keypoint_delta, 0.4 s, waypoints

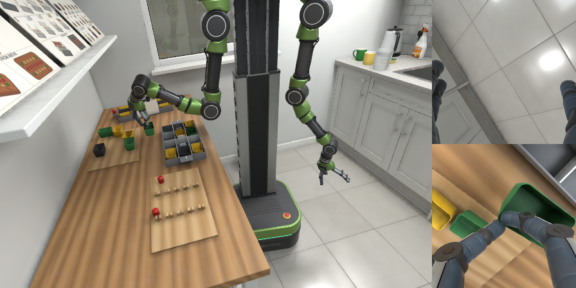R -444 536 1125, -2 100 4, 86 4 -52, 11, tips 0 -7 145, 12 5 144, -12 37 147. L 596 988 1071, 44 87 -24, -75 50 43, 126, tips 0 75 145, 12 -74 147, -12 -74 147. Base. Camera 1539, -5 53 85, 100 10 0

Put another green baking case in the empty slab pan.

R583522536511499499492499510t500502499i500496498m500500500 L500500500 B500500500
